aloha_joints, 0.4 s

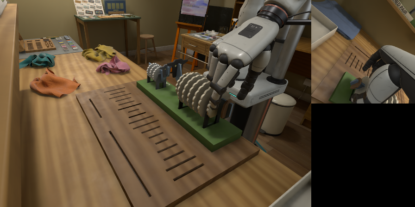R joints -45 4 110 -55 57 51, 519 318 164, 0 -9 -100, 100 -1 0, 52, tips 21 16 177, 21 117 179, 9 61 105, -14 57 94, -31 56 84. Torso joints 417. Camera 912 583 405, -45 -72 -52, -86 52 3
[-0.778, 0.073, 1.914, -0.959, 0.986, 0.887, 0.38, 0.021, 0.016, 0.177, 0.021, 0.117, 0.179, 0.009, 0.061, 0.105, -0.014, 0.057, 0.094, -0.031, 0.056, 0.084, 0.417]

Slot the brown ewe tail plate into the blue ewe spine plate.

[-0.762, -0.006, 1.874, -0.883, 1.032, 0.773, 0.39, 0.021, 0.015, 0.177, 0.021, 0.117, 0.179, 0.009, 0.061, 0.105, -0.014, 0.057, 0.093, -0.030, 0.055, 0.084, 0.417]
